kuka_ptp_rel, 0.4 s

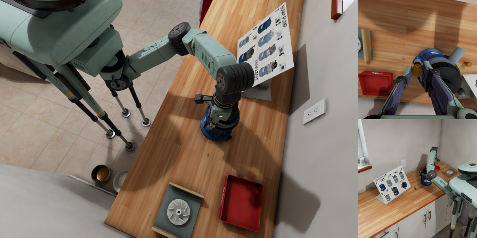R joints -41 119 70 78 64 113 117, 727 -37 217, 1 0 -100, -27 96 -1, 25. Torso joints 618. Base. Camera 723 -331 798, -18 37 -91, 88 47 2

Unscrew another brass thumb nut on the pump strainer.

PTP_REL {A1 -0.96, A2 2.94, A3 3.36, A4 -0.05, A5 -3.04, A6 -2.61, A7 -48.28}
GRIP(21.0)
